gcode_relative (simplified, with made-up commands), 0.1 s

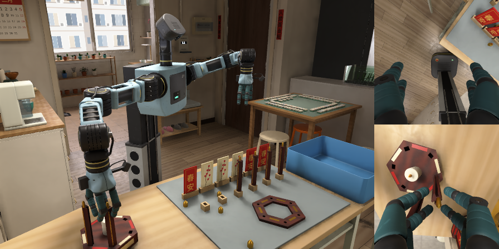R 218 -755 155, 1 -1 -100, 89 -45 2, 24, tips 19 -20 130, 19 20 130, -19 15 129, -19 -14 129. L 430 129 291, 0 0 -100, 0 -100 0, 112, tips 19 66 131, 19 -66 131, -19 -66 131, -19 66 131. Base. Camera 677 -1262 620, -36 88 -32, 93 37 -1

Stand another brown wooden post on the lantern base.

T1 G91 G1 X0.3 Y0.1 Z7.5 A0.0 B0.0 C0.0 S28.8
T1 M100 (thumb) 0.0 -1.4 0.7
T1 M100 (middle) 0.0 1.1 0.3
T1 M100 (ring) 0.0 -1.0 -0.1
